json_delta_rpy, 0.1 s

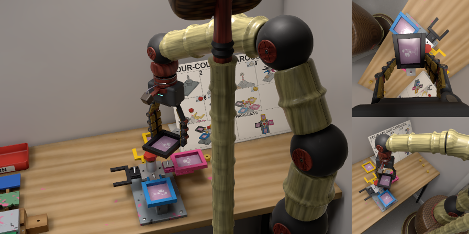R 421 264 208, 0 -1 -100, 66 75 -1, 84. Camera -799 341 1059, 84 -7 -54, -11 -99 -5

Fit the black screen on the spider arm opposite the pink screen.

{"arm": {"position": {"x": 3.4, "y": 23.3, "z": -2.0}, "rotation": {"roll": 0.0, "pitch": 0.0, "yaw": -6.7}, "grip": 0.57}}
